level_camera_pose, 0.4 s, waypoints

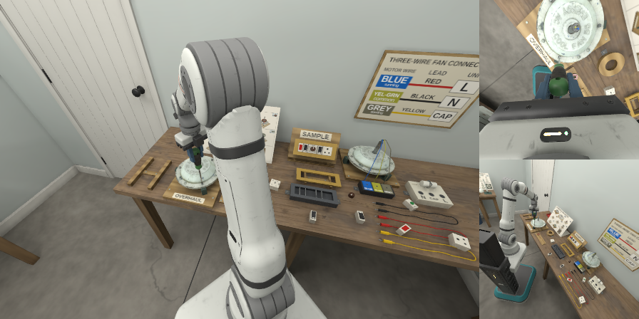R -168 487 547, 0 100 1, 68 -1 73, 31. Base. Head -35 43. Camera 706, 0 68 74, 100 0 0
R458622387500600501568499573031 B500500500 E500500

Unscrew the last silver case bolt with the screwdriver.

R458623387500600501476499597022
